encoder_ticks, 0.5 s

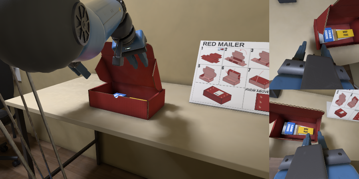R joints -27 -22 125 -18 -61 6, 433 -106 210, 72 5 -69, 30 -92 24, 26. L joints -8 -26 119 1 -52 -4, 414 166 143, 64 -10 -76, -19 -98 -3, 53. Torso joints 794. Base. Camera -130 -459 325, 79 53 -30, 56 -83 0
1742,1797,3473,1838,1358,2117,26,1956,1751,3396,2055,1459,2003,53,794,0,0,2048

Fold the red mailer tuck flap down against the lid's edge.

1726,1935,3582,1915,1038,1654,36,2150,1889,3322,2256,1208,1549,94,794,0,0,2048
